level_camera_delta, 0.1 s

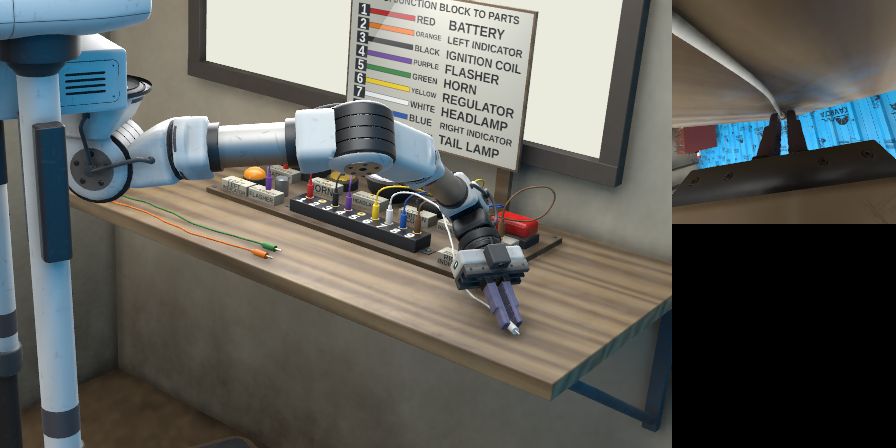R 307 709 1472, 27 55 -79, 94 0 33, 10. Base. Camera 727, 2 36 93, 100 -5 0

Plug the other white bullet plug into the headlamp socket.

R498469508505503502490 B500500500
